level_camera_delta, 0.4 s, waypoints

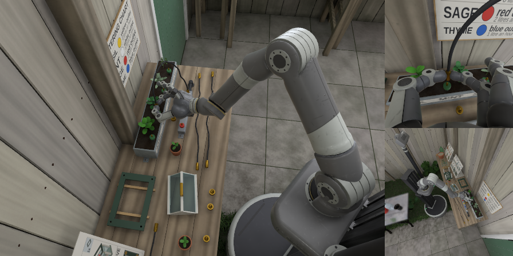R -183 989 685, -88 37 30, 32 0 95, 6, tips 0 -17 158, 30 91 178, 0 12 161, -30 91 178. Base. Camera 1150, -3 87 50, 100 3 0

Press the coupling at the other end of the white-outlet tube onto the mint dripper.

R501518499501501503494t500510494i500503499m500483490r500503499 B500500500
